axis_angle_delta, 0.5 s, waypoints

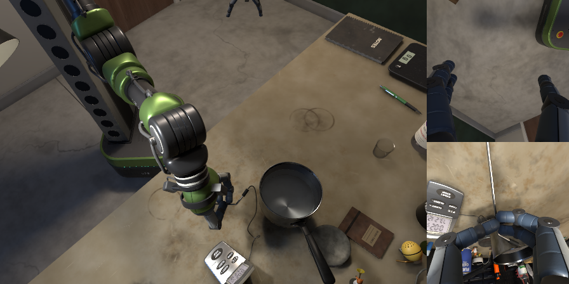R 514 -776 997, 34 12 -93, 11 98 16, 0, tips 0 -6 129, 12 6 131, -12 6 131. L 600 220 785, 0 0 -100, -100 0 0, 126, tips 0 75 145, 12 -74 147, -12 -74 147. Camera 542 -1003 1602, -8 54 -84, 100 1 -8

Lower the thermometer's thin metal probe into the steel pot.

right position: 2.1 -3.0 5.2; rotation: 0.37 -0.59 -0.72 36.3; thumb: 0.0 1.2 -0.9; index: 0.0 -1.0 -0.6; middle: 0.0 -1.0 -0.6
left position: 0.0 0.0 0.0; rotation: -0.60 -0.79 -0.14 0.1
